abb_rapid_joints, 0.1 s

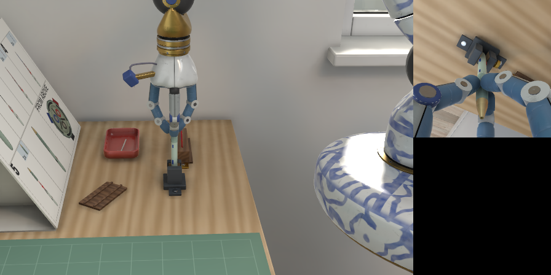R joints -11 30 17 104 -11 48 82, 474 191 124, 0 0 -100, 67 -74 0, 7, tips 0 -11 147, 10 1 145, -7 10 146. Torso joints 532. Camera -218 1006 616, 54 -72 -43, -79 -61 2
MoveAbsJ [-11.2,29.9,17.3,104.2,-11.3,47.7,81.7], vmax, fine, tool0;
g_MoveTo 6.7;
Set_thumb [0.0,-11.0,146.5];
Set_index [10.4,1.2,144.6];
Set_middle [-7.5,10.1,146.0];
Set_torso [532.4];

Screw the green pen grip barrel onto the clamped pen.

MoveAbsJ [-16.7,29.1,10.1,104.5,-6.5,47.0,105.7], vmax, fine, tool0;
g_MoveTo 0.0;
Set_thumb [0.5,-2.5,141.5];
Set_index [-0.2,6.3,141.6];
Set_middle [-3.1,-5.5,140.5];
